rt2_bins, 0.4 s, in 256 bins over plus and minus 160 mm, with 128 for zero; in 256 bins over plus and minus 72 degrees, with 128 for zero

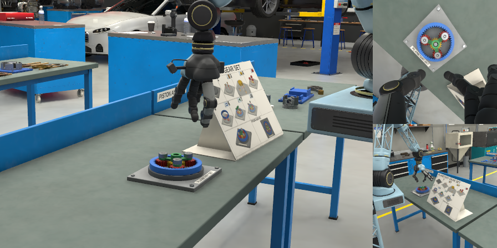R 470 276 1029, 1 1 -100, 83 -55 0, 44, tips 0 -35 176, 30 121 160, 0 32 178, -30 120 160. Camera -345 1546 1351, 55 -81 -22, -82 -57 3

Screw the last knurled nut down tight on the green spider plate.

0 116 120 148 128 128 128 180 128 128 128 128 128 128 128 128 128 128 129 127
